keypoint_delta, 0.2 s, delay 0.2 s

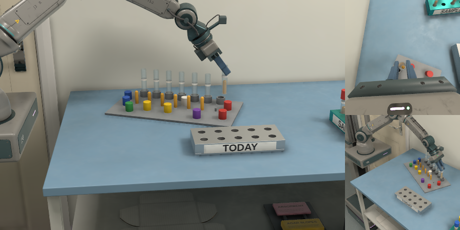R 166 507 1643, 58 81 9, 15 1 -99, 19. Base. Camera 1492, -1 38 93, 100 1 0

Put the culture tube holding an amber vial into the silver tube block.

R539483406504500486497501495 B500500500
